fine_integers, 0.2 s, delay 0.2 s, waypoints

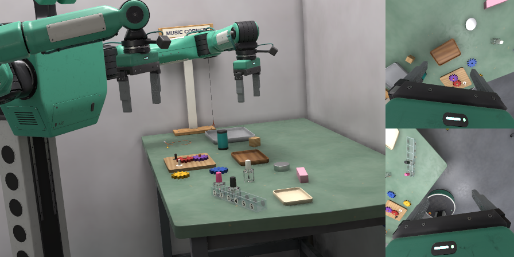R 631 -303 306, 0 0 -100, 0 -100 0, 110. L 624 301 225, 0 0 -100, 0 -100 0, 110. Camera 1452 -1413 502, -51 84 -19, 86 51 -8
63136,-30279,30579,31413,-4,-19,11000,62439,30061,22545,31414,11,-19,11000

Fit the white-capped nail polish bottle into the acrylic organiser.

63136,-30279,30579,31413,-4,-19,11000,63087,28363,21835,31414,11,-19,8579
